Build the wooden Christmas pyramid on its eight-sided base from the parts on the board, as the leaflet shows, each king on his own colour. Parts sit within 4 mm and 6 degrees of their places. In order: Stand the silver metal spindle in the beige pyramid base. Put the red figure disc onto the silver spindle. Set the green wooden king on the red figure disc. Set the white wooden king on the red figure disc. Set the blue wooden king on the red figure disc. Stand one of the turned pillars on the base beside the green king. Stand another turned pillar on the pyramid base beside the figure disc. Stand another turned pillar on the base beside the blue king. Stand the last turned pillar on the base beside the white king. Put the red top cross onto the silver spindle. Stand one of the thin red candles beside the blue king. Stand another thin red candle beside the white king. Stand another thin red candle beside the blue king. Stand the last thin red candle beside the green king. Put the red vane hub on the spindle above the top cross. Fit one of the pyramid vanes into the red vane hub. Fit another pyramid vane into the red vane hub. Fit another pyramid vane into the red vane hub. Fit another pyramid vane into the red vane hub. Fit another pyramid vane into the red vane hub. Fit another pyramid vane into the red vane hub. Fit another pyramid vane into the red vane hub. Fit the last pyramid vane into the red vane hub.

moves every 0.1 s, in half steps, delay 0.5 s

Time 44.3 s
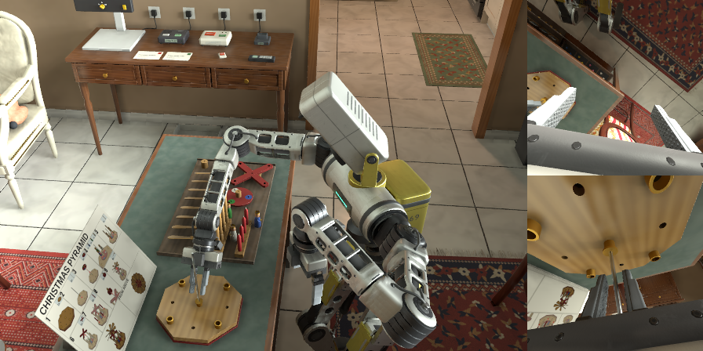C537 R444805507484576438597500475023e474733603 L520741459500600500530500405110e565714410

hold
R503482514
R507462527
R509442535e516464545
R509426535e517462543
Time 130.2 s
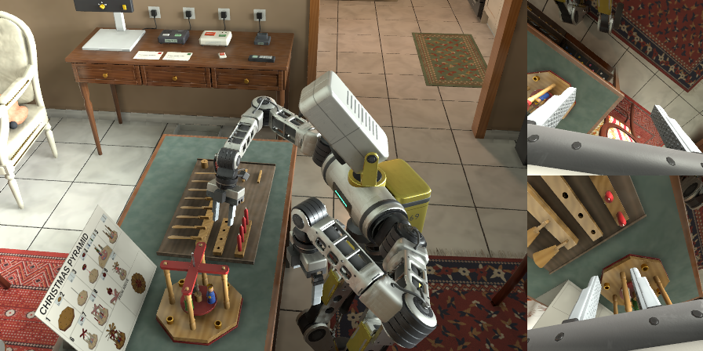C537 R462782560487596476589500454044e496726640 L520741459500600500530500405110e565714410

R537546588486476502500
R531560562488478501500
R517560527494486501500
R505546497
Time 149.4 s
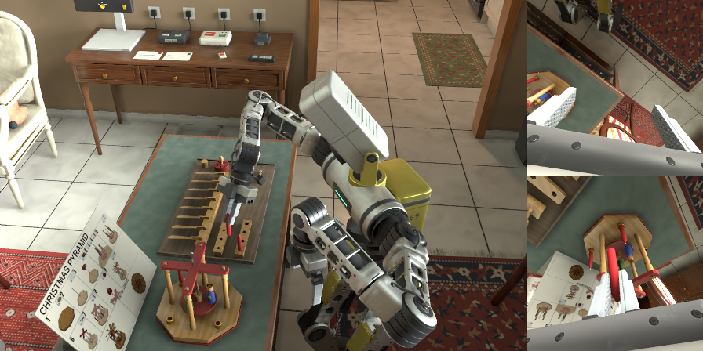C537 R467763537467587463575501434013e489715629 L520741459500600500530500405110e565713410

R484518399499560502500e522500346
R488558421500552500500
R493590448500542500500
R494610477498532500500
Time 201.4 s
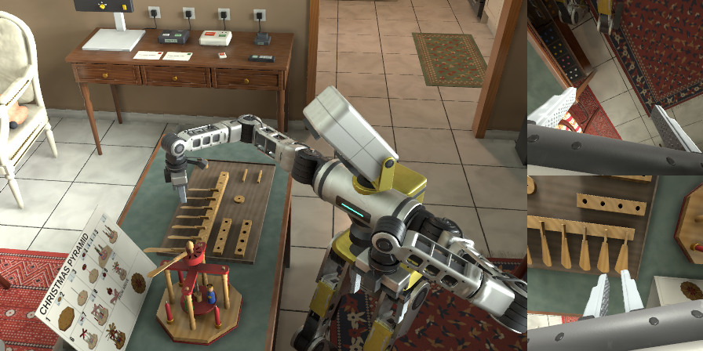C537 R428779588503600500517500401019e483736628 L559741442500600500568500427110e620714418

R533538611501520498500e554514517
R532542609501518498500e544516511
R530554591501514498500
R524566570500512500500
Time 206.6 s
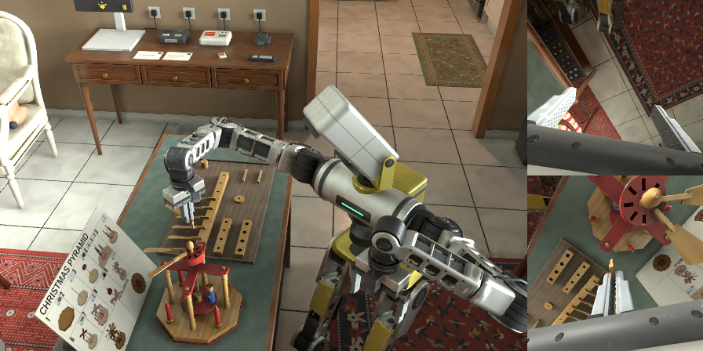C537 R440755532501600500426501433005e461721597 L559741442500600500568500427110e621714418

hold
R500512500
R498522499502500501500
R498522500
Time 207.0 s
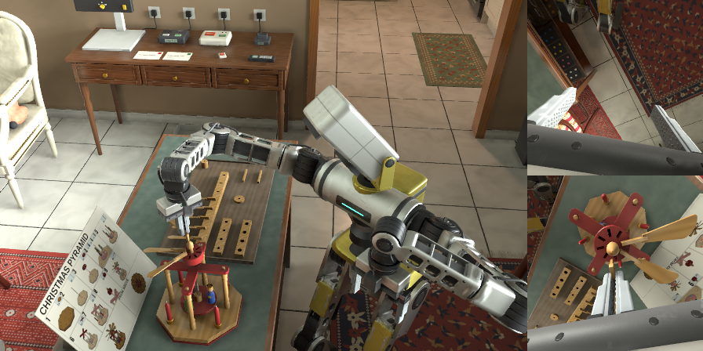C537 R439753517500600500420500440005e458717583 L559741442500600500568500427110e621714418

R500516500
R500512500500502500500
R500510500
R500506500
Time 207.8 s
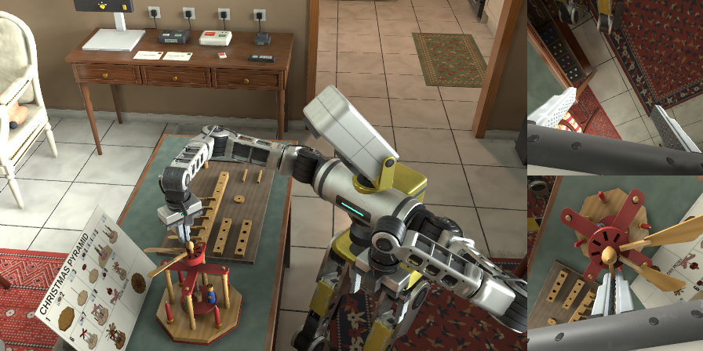C537 R439759516499600501420500440005e457720584 L559741442500600500568500427110e621714418

R500516500
hold
hold
R500500500500500500510
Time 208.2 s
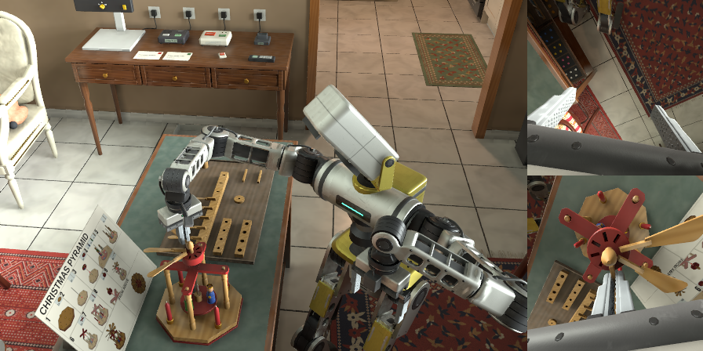C537 R439760516499600501420500440005e457720584 L559741442500600500568500427110e621714418

R500500500500500500508
hold
hold
hold
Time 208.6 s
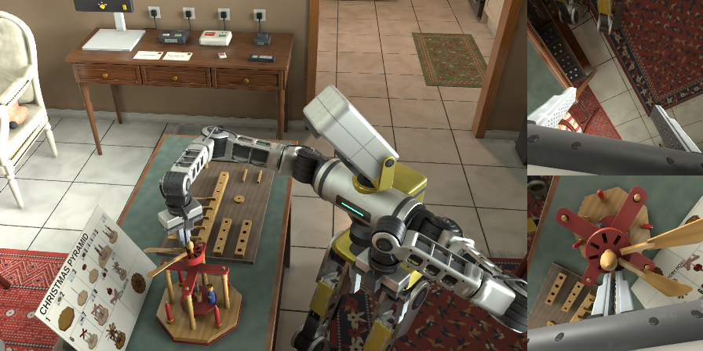C537 R439762516500600501420500440005e457721584 L559741442500600500568500427110e621714418

hold
R500478500e502486500
R501456504500498500500e504478499
R503454526500494500500
R501468553500490500500
R501500584498484499500
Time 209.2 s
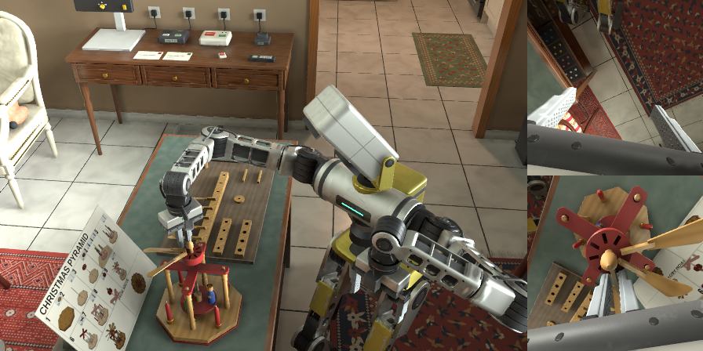C537 R439762516500600501420500440013e457721584 L559741442500600500568500427110e621714418

R502534605498480499500
R502548613500478498500
R505548614500478498503
R504548613500478498500
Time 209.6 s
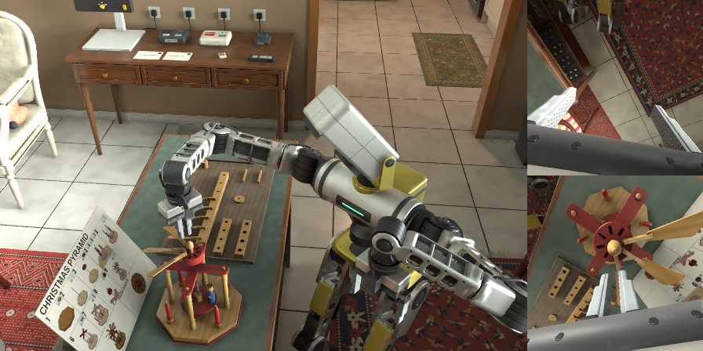C537 R439754520499600501422500438013e458718585 L559741442500600500568500427110e621714418

R504548613500478498500
R504548613500478498500
R505548614500478498500
R503548615501478498500e575536557
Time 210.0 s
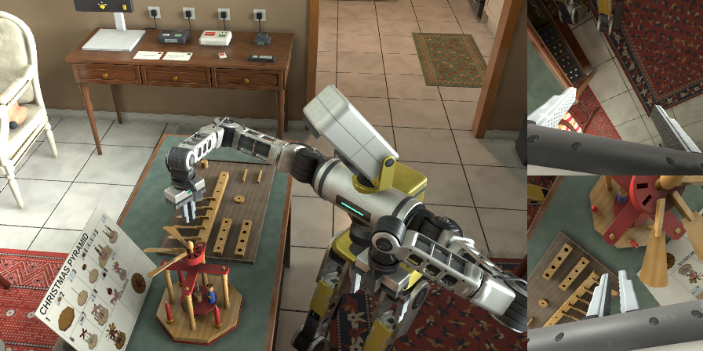C537 R439761543500600499432500427014e464725605 L559741442500600500568500427110e621714418

R502548613501478498500e572536547
R504548613499478496500e570528540
R505546614499478496500e569520534
R502546613500478498500e558516524
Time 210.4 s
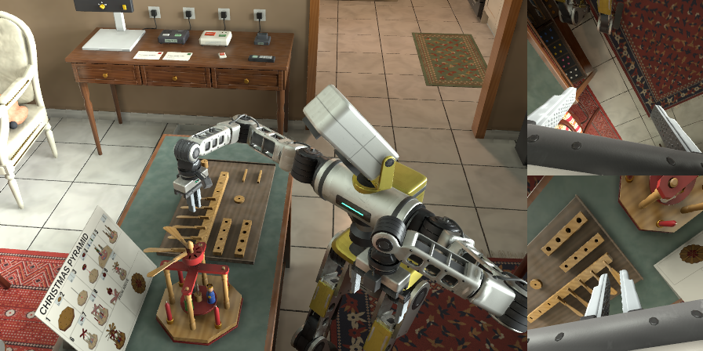C537 R440771565501600498444499417016e478734624 L559741442500600500568500427110e621714418

R502548613502478500503e557514520
R504548613502478500500e547512515
R504550611500478498500
R506562594500482498500
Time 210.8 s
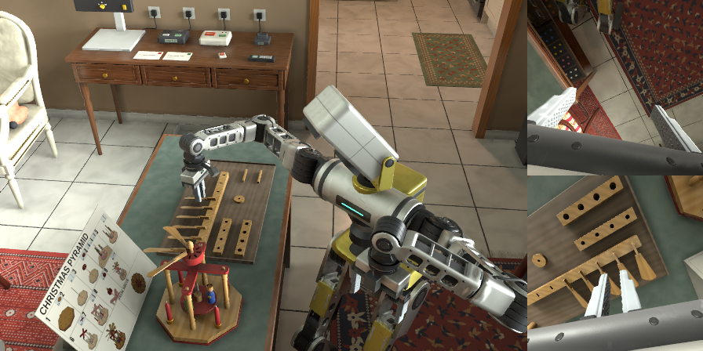C537 R441781590504600498458500409016e495741635 L559741442500600500568500427110e621714418

R506570571502486500500
R504566540502492500500
R503552514
R500528502
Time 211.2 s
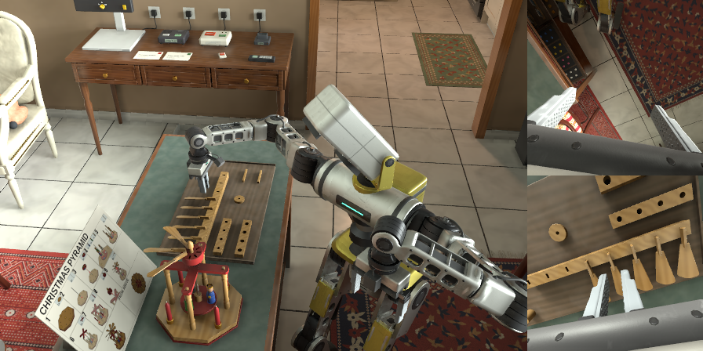C537 R442792615505600498474500404019e507744640 L559741442500600500568500427110e621714418

R500508500
hold
hold
R500514500e504510499
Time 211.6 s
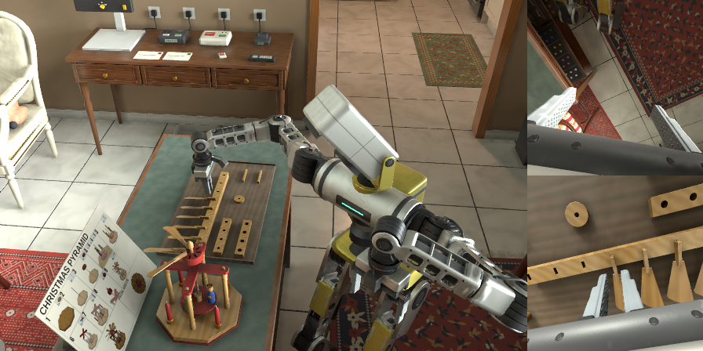C537 R444808631507600499484500401019e511745641 L559741442500600500568500427110e621714418

R500526500
R500530500500498502500
R501526498
R502514500500500500500
R500504500
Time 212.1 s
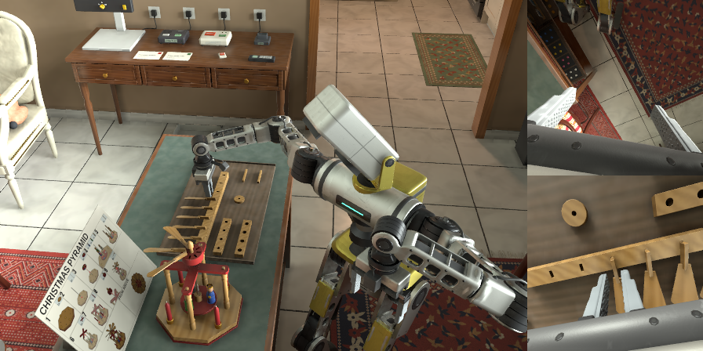C537 R444810631507600499484500401019e511746641 L559741442500600500568500427110e621714418

hold
R500500500500500500481
hold
hold
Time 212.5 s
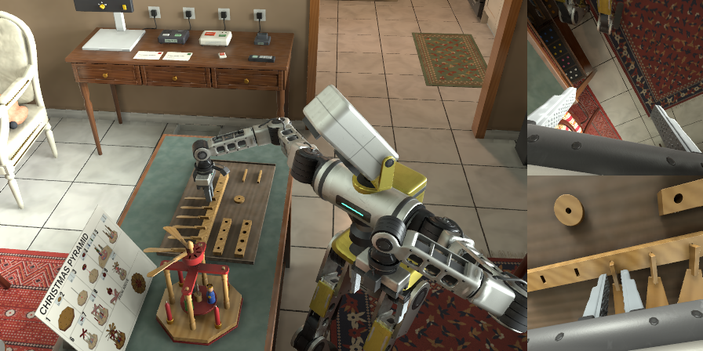C537 R444816631506600499485500401019e511747640 L559741442500600500568500427110e621714418

hold
hold
hold
R500478500
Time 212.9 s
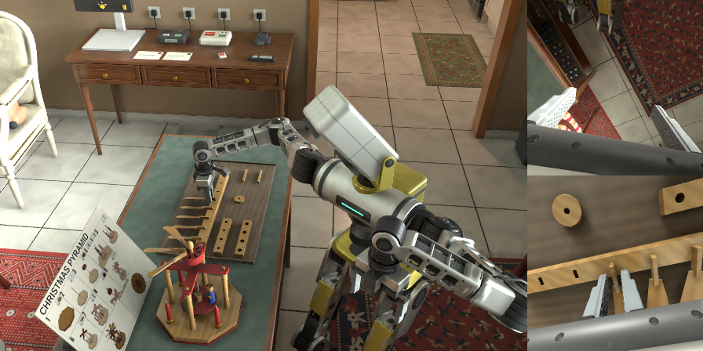C537 R444816631507600499484500401007e511747640 L559741442500600500568500427110e621714418

R500452498
R501428496500496500500
R500414485500490502500e509490504
R498416453501482510500e509500502
R496426420500472516500
R495436400499466519500
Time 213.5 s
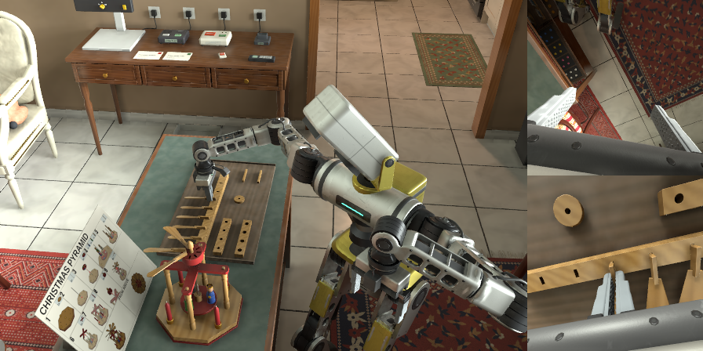C537 R444815631507600499484500401005e511747640 L559741442500600500568500427110e621714418

R495442394499464519500
R493444392497464521500
R494444390495466520500e469504491
R494444390493466520500e462504489
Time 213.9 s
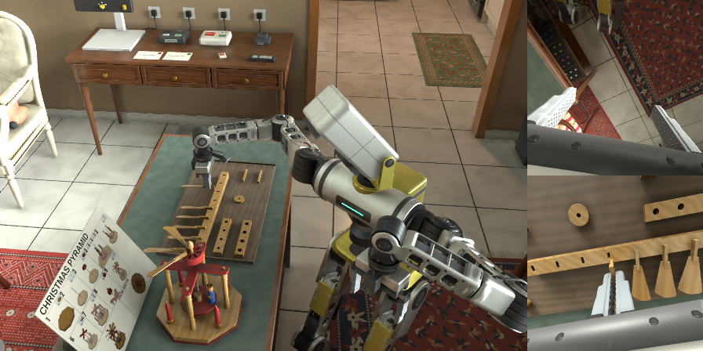C537 R444797626503600500492500400005e513745641 L559741442500600500568500427110e621714418

R494444390492464518500e453496485
R496446389491464515500e443488480
R498446389493466512500e433480472
R499446391496466507500e422474462
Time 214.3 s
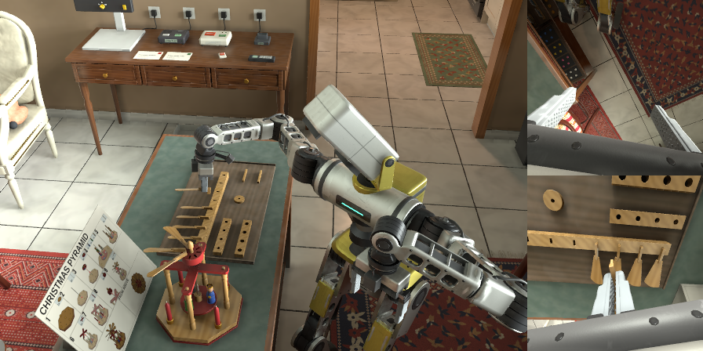C537 R442784604487599498519501402005e510744641 L559741442500600500568500427110e621714418

R501444390497464503500
R501446392500464498500
R504448394503466495500
R504446394508466492500
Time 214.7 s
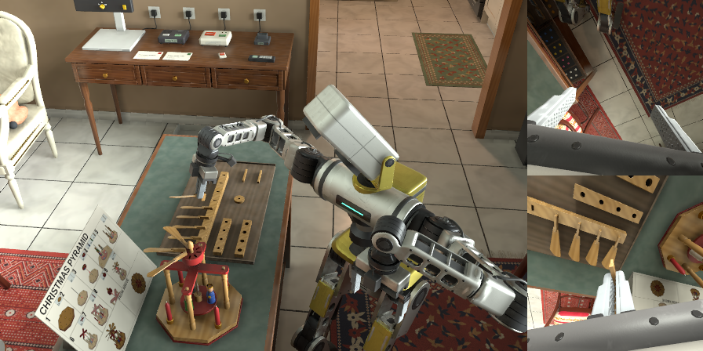C537 R441771579475596488544500410005e500743637 L559741442500600500568500427110e621714418

R504446394512464491500
R504448396512464491500
R504448396514466490500e447444383
R502448396516466492500e462440376
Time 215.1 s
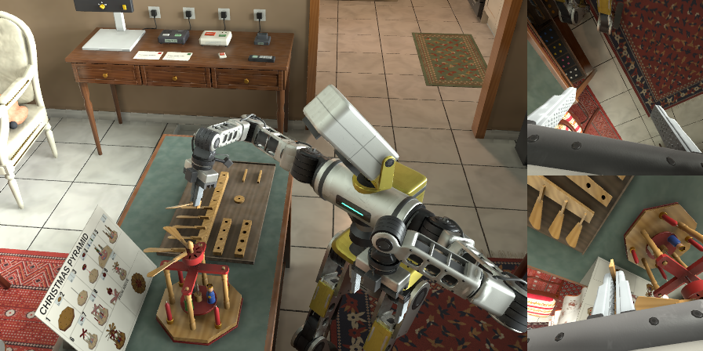C537 R441759555477595480566500425005e481735627 L559741442500600500568500427110e621714418

R504452394517464494500e477440370
R503468392517460496500e494440371
R503490398517460496500e507446383
R500540434510472498500e504482435
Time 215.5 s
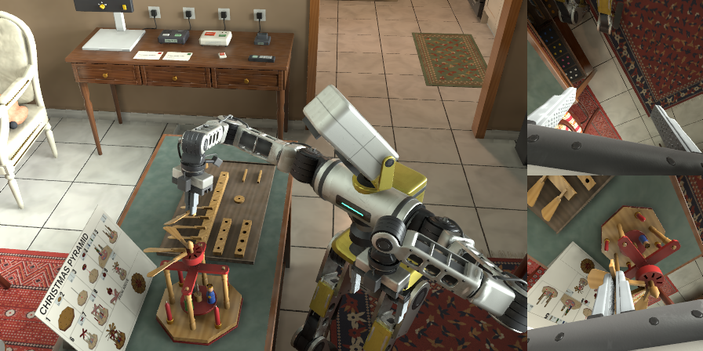C537 R442749535488598483582500443005e464724605 L559741442500600500568500427110e621714418

R499584473502484501500
R498584499
R499558502498498500500
R500530500
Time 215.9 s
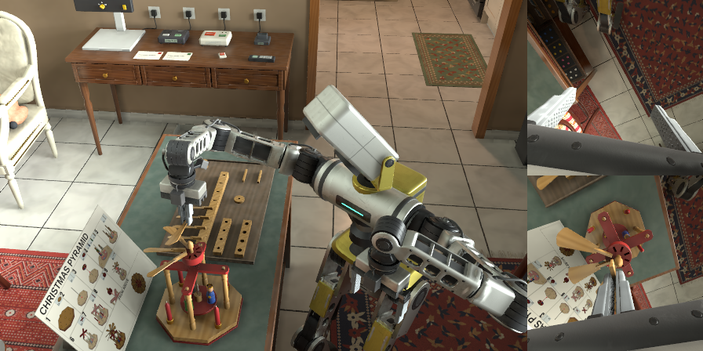C537 R443738509499600495596500471005e459710576 L559741442500600500568500427110e621714418

R500510500
hold
hold
R500512500
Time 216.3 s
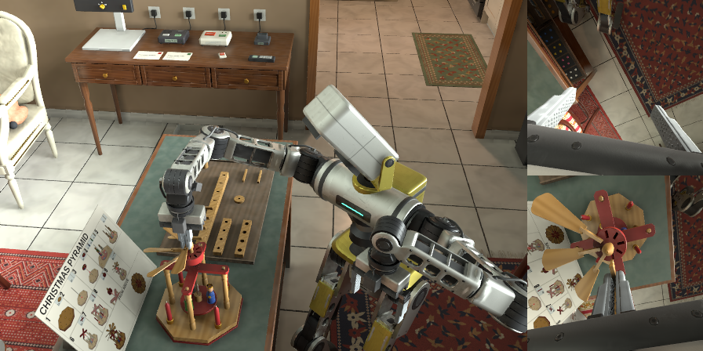C537 R443750500500600500599500486005e458711568 L559741442500600500568500427110e621714418

R498522499
R498522499
R500514500
R500510500
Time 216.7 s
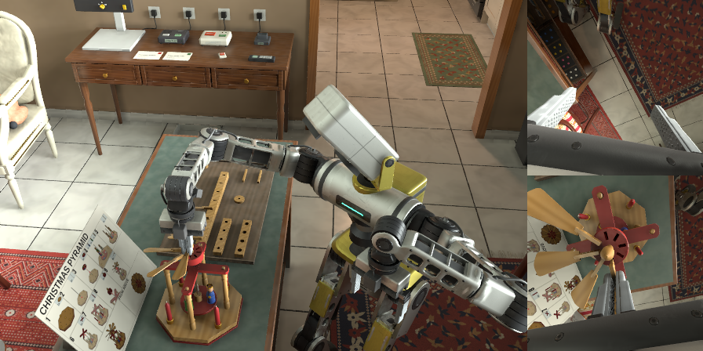C537 R443754500500600500599500486005e457713569 L559741442500600500568500427110e621714418

R500510500
R500508500
hold
hold
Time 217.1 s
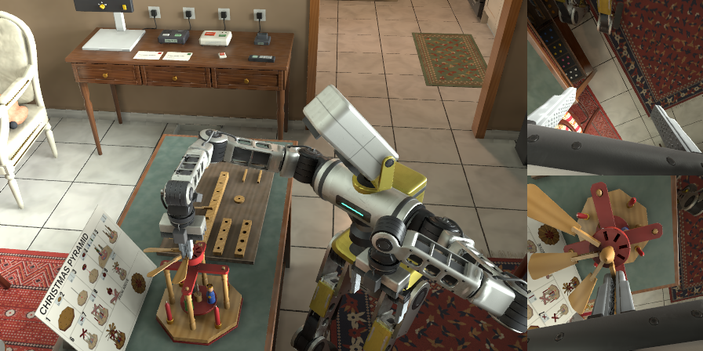C537 R443758500500600500599500486005e457715570 L559741442500600500568500427110e621714418

hold
R500510500
R500520500
R500516500
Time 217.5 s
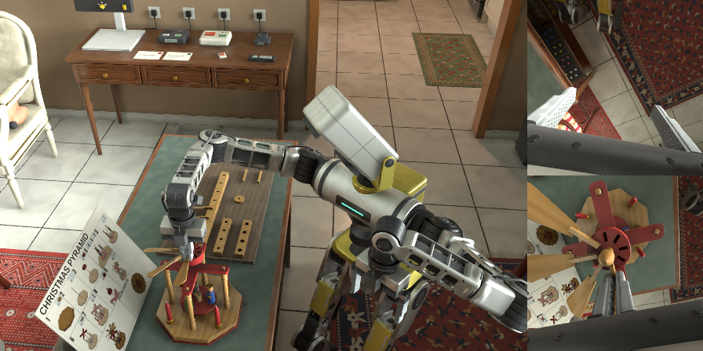C537 R443760500500600500599500486005e457715570 L559741442500600500568500427110e621714418

hold
hold
R500500500502500500510
R500500500502500500508
hold
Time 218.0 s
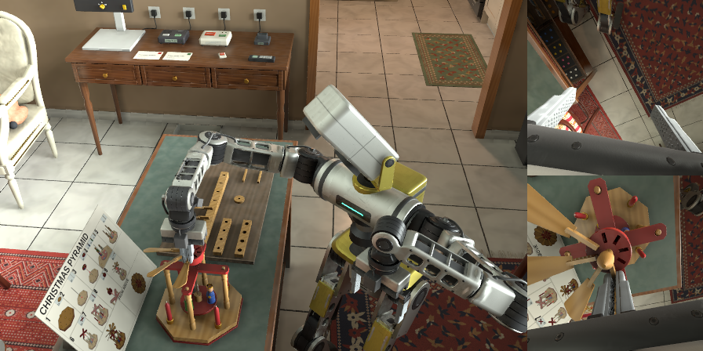C537 R443762500500600500599500486005e456716570 L559741442500600500568500427110e621714418

hold
hold
hold
R500478500
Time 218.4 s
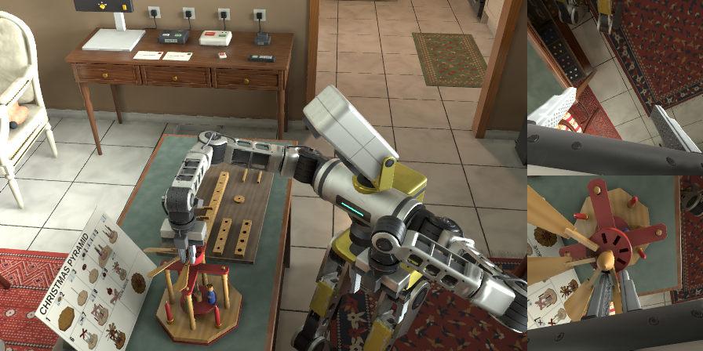C537 R443762500500600501599500486015e456717570 L559741442500600500568500427110e621714418

R500452500498500500503e506476499
R500426500498498500500e511462493
R500420508500494500500
R499452546500478500500
R498496587500462500500
R495528611498458499500
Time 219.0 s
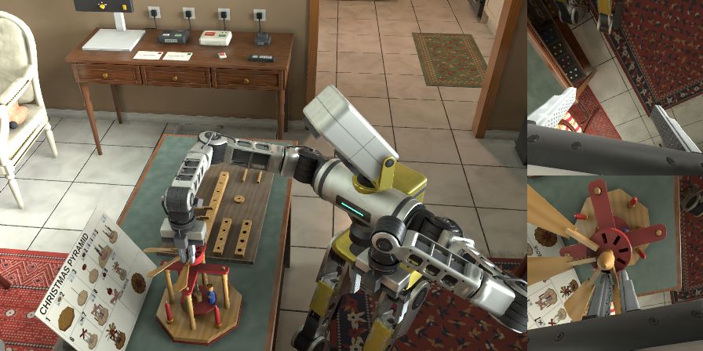C537 R443761500500600501599500486013e457716569 L559741442500600500568500427110e621714418

R496544615498458499503
R498554612500458500500
R497556610500458500500
R498554612500460498500
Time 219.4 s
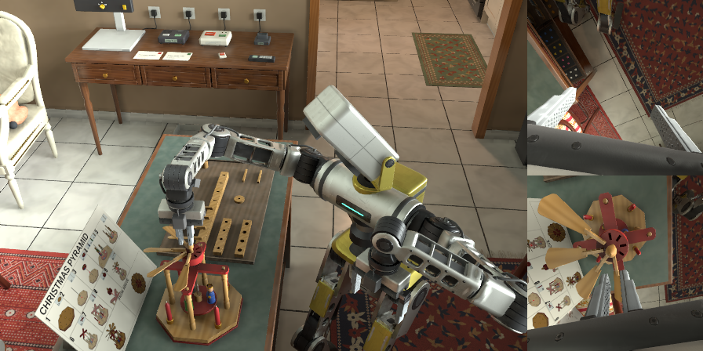C537 R443747501500600500600500490016e458710572 L559741442500600500568500427110e621714418

R498554612500460498500
R497554610500458498500
R497554610500458498500
R498552612500458498500
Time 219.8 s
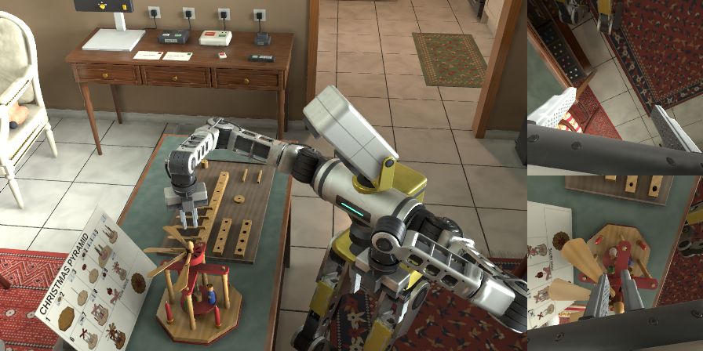C537 R442755528500600498597500526019e461720596 L559741442500600500568500427110e621714418

R498552612500458500500
R497554610500458500500e571538552
R497554610500458498500
R497554610500458498500
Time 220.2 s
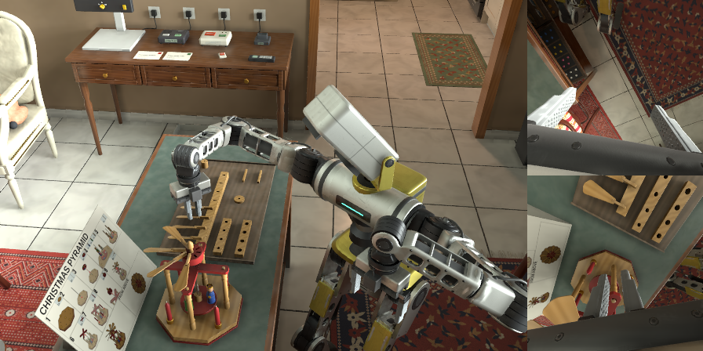C537 R442767553502600497584500554019e472731617 L559741442500600500568500427110e621714418

R498554614500458500500
R498554612500458500500e555518523
R499556608500460498500
R499566591500466498500
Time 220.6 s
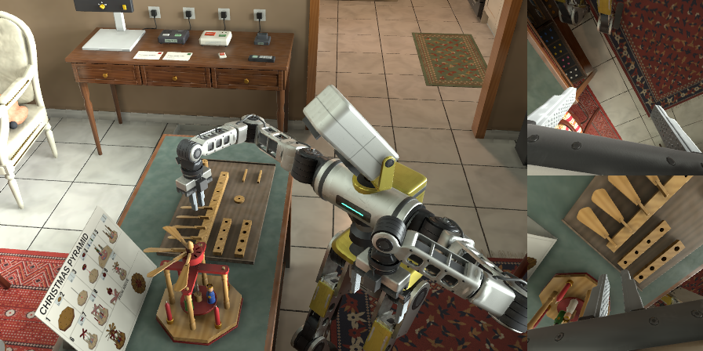C537 R441777575503600497566500575019e487739631 L559741442500600500568500427110e621714418

R501574570502474500500
R504568538502484500500e509508502
R503552514
R500528502
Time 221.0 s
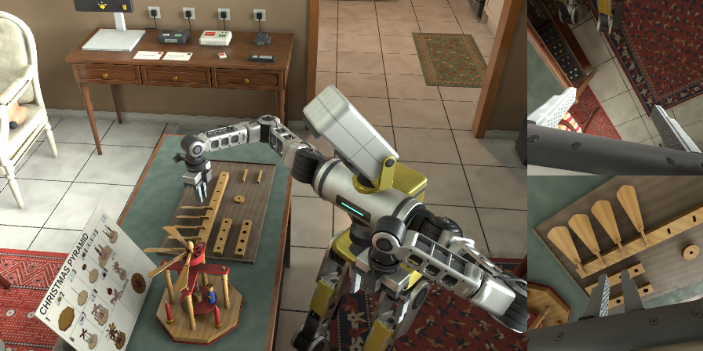C537 R441791602506600498535500594019e501744638 L559741442500600500568500427110e621714418

R500508500500500502500
hold
hold
R500514498
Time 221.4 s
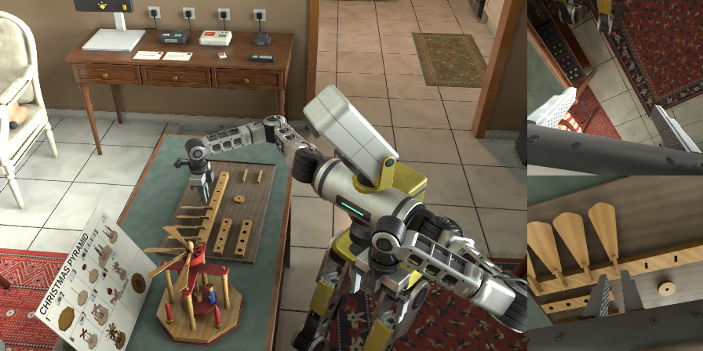C537 R441806618508600499516500599019e506745639 L559741442500600500568500427110e621714418

R501528498
R503530497
R504526499
R502516500
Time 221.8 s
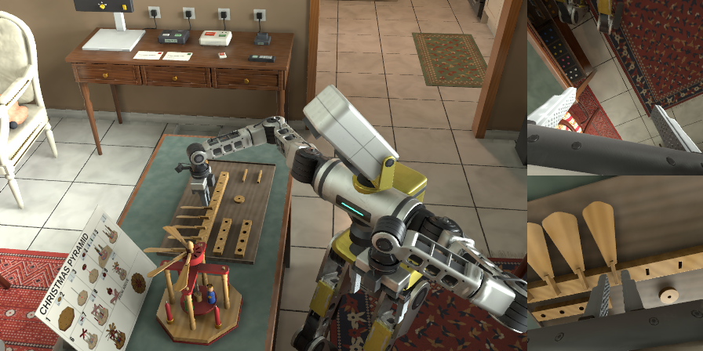C537 R442810618507600499516500599019e506745639 L559741442500600500568500427110e621714418

hold
hold
R500500500499500502481
hold
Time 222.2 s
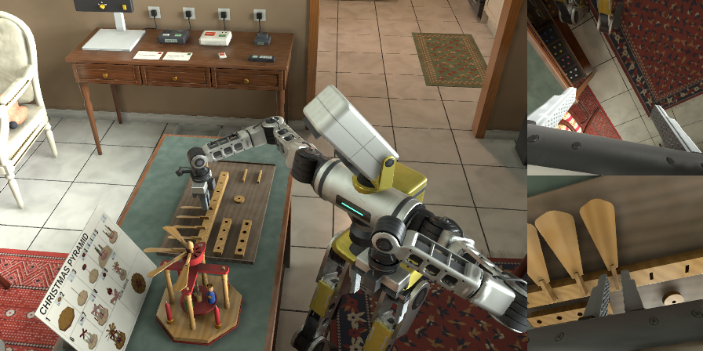C537 R442814618507600499516500599019e506745639 L559741442500600500568500427110e621714418

R500500500500500500500
hold
hold
hold
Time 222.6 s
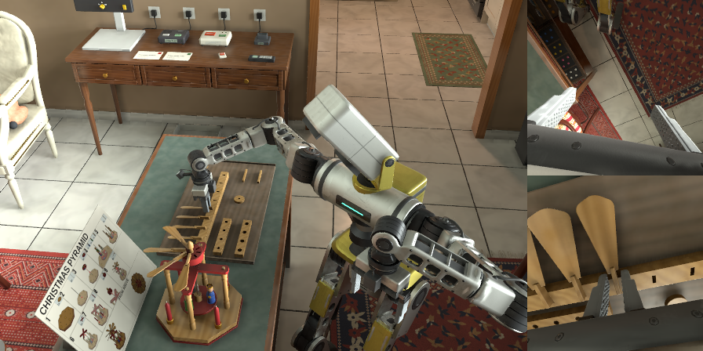C537 R442817618507600499516500599019e506746639 L559741442500600500568500427110e621714418

R498478500e504504501
R499454496500502500500e507500502
R499438473500512500500e502496501
R499432447500524500500e491494498
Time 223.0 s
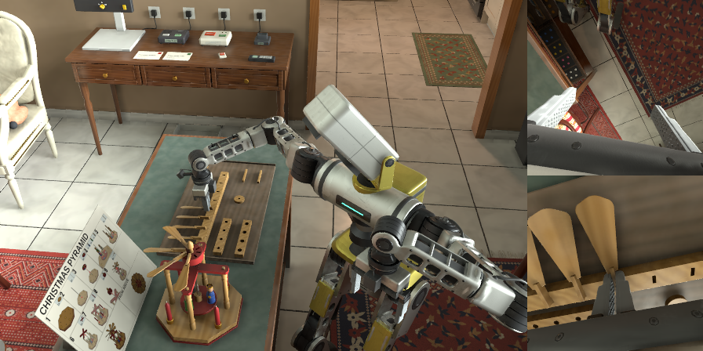C537 R442817618506600499516500599005e506746639 L559741442500600500568500427110e621714418

R496432420500534502500e475496492
R498436403500542500500
R498438397500546500500
R496440398500546500500
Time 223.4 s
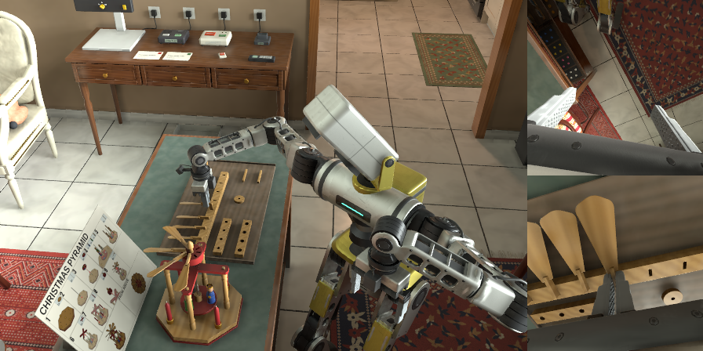C537 R442810617506600499518500598005e507746639 L559741442500600500568500427110e621714418

R496440398500546502500
R496440398500548502500
R496438398500548500500
R498438397500546500500
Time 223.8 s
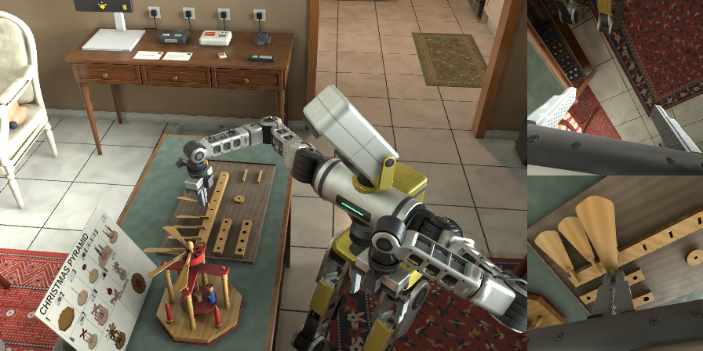C537 R441795599504600498544500590005e502744638 L559741442500600500568500427110e621714418

R498440397502546500500
R496440398502546500500
R496438398500546502500
R496438398500548502500e447448421
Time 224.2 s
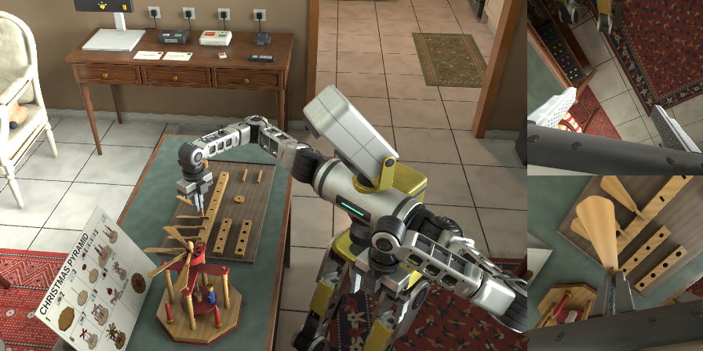C537 R441783579502600498569500572005e489740632 L559741442500600500568500427110e621714418

R496438398500548500500e454446417
R497438400500546500500
R499444401502546500500
R499454407502542501500
